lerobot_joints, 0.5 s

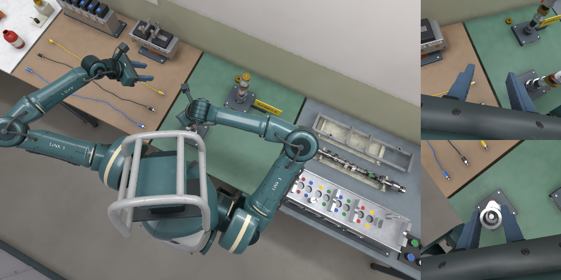R joints 125 7 -96 110 -73 58 38, 323 125 253, 18 38 -91, 91 -41 1, 31. L joints 33 123 -25 127 -44 41 -24, 387 334 289, 58 -39 -72, -56 -83 0, 50. Torso joints 394. Base. Camera 35 -111 1162, 24 12 -96, 45 -89 0
{"right_j1.pos": 124.6, "right_j2.pos": 7.5, "right_j3.pos": -96.0, "right_j4.pos": 110.3, "right_j5.pos": -73.4, "right_j6.pos": 57.7, "right_j7.pos": 37.7, "right_grip.pos": 28, "left_j1.pos": 32.6, "left_j2.pos": 123.3, "left_j3.pos": -25.3, "left_j4.pos": 126.7, "left_j5.pos": -44.1, "left_j6.pos": 40.6, "left_j7.pos": -24.3, "left_grip.pos": 46, "t1.pos": 394.0, "forward.pos": 0.0, "left.pos": 0.0, "turn_left.pos": 0.0}

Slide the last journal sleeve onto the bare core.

{"right_j1.pos": 122.4, "right_j2.pos": 6.4, "right_j3.pos": -99.7, "right_j4.pos": 112.6, "right_j5.pos": -78.8, "right_j6.pos": 53.9, "right_j7.pos": 41.2, "right_grip.pos": 23, "left_j1.pos": 32.7, "left_j2.pos": 123.3, "left_j3.pos": -25.4, "left_j4.pos": 126.7, "left_j5.pos": -44.1, "left_j6.pos": 40.6, "left_j7.pos": -24.3, "left_grip.pos": 46, "t1.pos": 394.0, "forward.pos": -0.2, "left.pos": -0.1, "turn_left.pos": 0.0}
